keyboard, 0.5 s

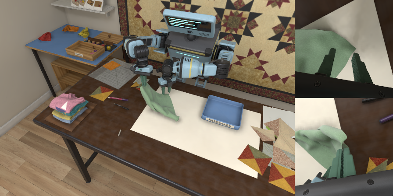R -29 745 942, 6 98 -19, -90 14 42, 2. L 119 859 999, 1 100 2, 90 -2 44, 35. Base. Camera 900, -1 68 74, 100 1 0

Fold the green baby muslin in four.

R> a5 w1 z3 L> a5 f10 w4 e15 x1
